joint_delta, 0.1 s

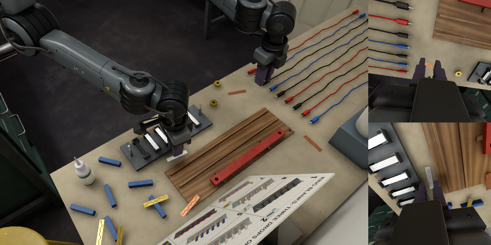R joints 7 0 -36 74 -22 -80 -31, 373 -5 46, 0 0 -100, 100 -2 0, 18. L joints -17 -4 11 107 32 -89 -35, 309 340 105, 1 0 -100, 15 -99 0, 22. Torso joints 757. Base. Camera 747 -177 710, -53 28 -80, 47 88 0

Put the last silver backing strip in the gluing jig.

R505502494481504517500500 B500500500
